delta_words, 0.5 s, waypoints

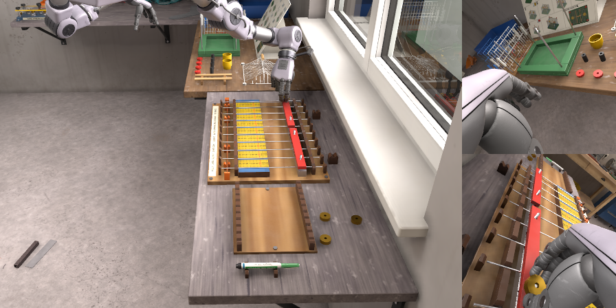R 195 692 1491, 0 100 0, -30 0 -95, 21, tips 16 28 124, 22 64 125, 5 64 126, -12 43 56, -28 40 51. L -392 553 1974, 0 100 0, -64 0 -77, 96, tips 15 12 123, 26 -105 124, 5 -106 125, -16 -106 122, -40 -102 103. Base. Camera 743, -1 53 85, 100 1 0

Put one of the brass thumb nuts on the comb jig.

R left 1 down 1 ccw 9 open 2t500499500i500501500m500501500r500500500l500500500 L right 0t500500500i500500500m500500500 B500500500
